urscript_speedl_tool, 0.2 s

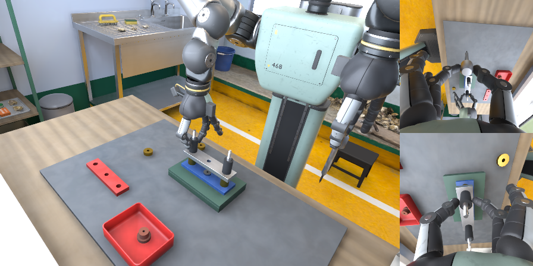R 19 406 592, 2 100 1, 68 -3 73, 24, tips 0 -23 145, 23 80 144, 0 19 147, -23 86 142. L 276 237 393, -1 100 0, -69 -1 -73, 20, tips 0 21 145, 23 -78 145, 0 -17 146, -23 -78 145. Base. Camera 532, 5 54 84, 100 -8 0

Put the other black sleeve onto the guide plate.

speedl(in_tool([0.005, -0.008, -0.118, 0.00, 0.00, 0.00]), a=5) # right
rq_move(171) # right
set_thumb([0.000, -0.045, 0.000]) # right
set_index([0.000, 0.048, -0.031]) # right
set_middle([0.000, 0.035, 0.000]) # right
set_ring([0.000, 0.030, -0.025]) # right
speedl(in_tool([0.000, 0.000, 0.000, 0.00, 0.00, 0.00]), a=5) # left
rq_move(244) # left
set_thumb([0.000, 0.000, 0.000]) # left
set_index([0.000, 0.000, 0.000]) # left
set_middle([0.000, 0.000, 0.000]) # left
set_ring([0.000, 0.000, 0.000]) # left
set_base([0.000, 0.000, 0.00])
